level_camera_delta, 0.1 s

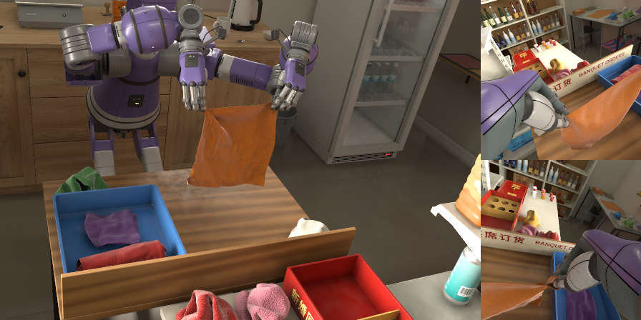R -15 573 1186, 20 98 0, 1 0 -100, 0, tips 14 43 124, 21 51 126, 4 48 125, -13 47 122. L 194 586 1289, -34 94 -8, -22 0 97, 0, tips 15 -43 125, 21 -53 126, 4 -46 125, -12 -47 121. Base. Camera 927, 8 52 85, 99 -16 0

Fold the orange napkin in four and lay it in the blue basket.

R500501501501501499500t503518492i498487494m500495497r500501500 L501499500500501499500t502481493i499513495m501504498r500500500 B500500500
